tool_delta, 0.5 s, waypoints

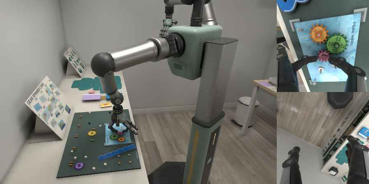R 264 256 1740, 0 100 0, -72 0 -69, 126, tips 0 -75 145, 23 74 147, 0 74 147, -23 74 147. L -103 720 946, 5 100 -1, -100 5 5, 26, tips 0 23 129, 23 -100 131, 0 -21 131, -23 -100 131. Base. Camera 744, 1 42 91, 100 -1 0

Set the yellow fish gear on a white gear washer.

R500500500500500500500 L500502489500500500501t500501500i500498498m500500500r500498498 B500500500
